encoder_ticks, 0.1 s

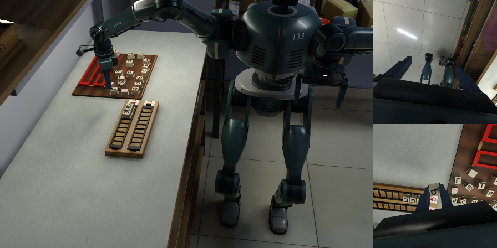R joints 134 21 103 102 50 58 -41, 203 -615 932, 1 -1 -100, -91 -42 -1, 24. L joints 122 35 -96 104 -61 97 -111, 398 121 1069, 0 0 -100, 0 -100 0, 110. Torso joints 318. Base. Camera 1467 -58 1790, -77 -16 -62, -19 98 -1
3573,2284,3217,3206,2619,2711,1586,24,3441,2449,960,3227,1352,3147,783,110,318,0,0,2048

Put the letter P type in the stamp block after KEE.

3498,2216,3218,3232,2697,2758,1871,12,3441,2449,960,3227,1352,3147,783,110,318,0,0,2048
